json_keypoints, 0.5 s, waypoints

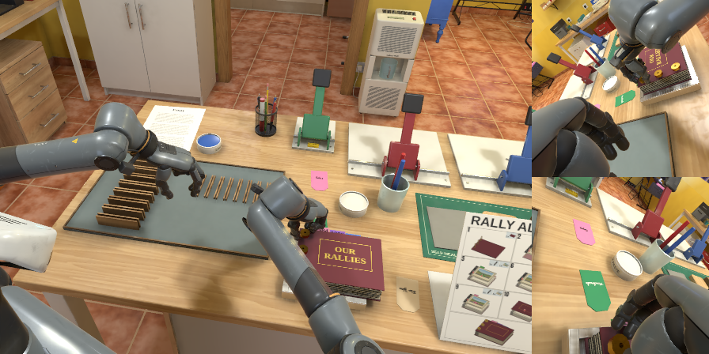R 668 -82 92, -2 0 -100, 95 -30 -2, 30, tips 16 24 123, 26 70 124, 6 70 124, -13 40 66. L 516 173 225, 1 1 -100, -76 65 0, 37, tips 16 -20 123, 26 -74 125, 6 -73 124, -13 -40 66. Base. Camera 12 -329 870, 66 37 -65, 50 -86 3
{"right": {"points": [669.7, -81.3, 212.2, 644.0, -74.2, 92.6, 691.3, -89.1, 91.9], "thumb": [16.4, 23.8, 123.2], "index": [25.6, 69.6, 124.0], "middle": [5.6, 70.2, 124.5], "ring": [-13.1, 40.4, 66.1]}, "left": {"points": [514.8, 171.7, 344.6, 493.9, 191.0, 224.6, 537.1, 154.2, 224.6], "thumb": [16.5, -20.2, 123.3], "index": [25.9, -73.5, 124.9], "middle": [5.6, -73.3, 124.4], "ring": [-13.1, -40.4, 66.3]}, "base": [0.0, 0.0, 0.000]}

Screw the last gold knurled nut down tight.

{"right": {"points": [666.4, -83.6, 211.4, 647.4, -102.3, 91.7, 683.1, -66.9, 91.1], "thumb": [16.5, 23.6, 123.3], "index": [25.6, 69.7, 124.0], "middle": [5.6, 70.4, 124.5], "ring": [-13.3, 40.5, 66.1]}, "left": {"points": [514.7, 171.7, 344.8, 493.8, 191.2, 224.8, 537.0, 154.4, 224.8], "thumb": [16.6, -19.5, 123.5], "index": [25.9, -73.0, 125.0], "middle": [5.6, -73.0, 124.5], "ring": [-13.3, -40.7, 66.2]}}
